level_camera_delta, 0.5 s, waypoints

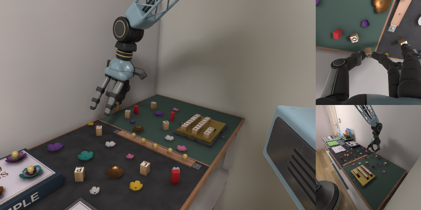R -147 308 781, -17 98 3, -40 -4 -91, 14, tips 0 -19 175, 30 98 175, 0 19 177, -30 102 174. Base. Camera 394, 2 37 93, 100 -6 0

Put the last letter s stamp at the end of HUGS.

R566490487501598497486t500517493i500498501m500474488r500495501 B500500500
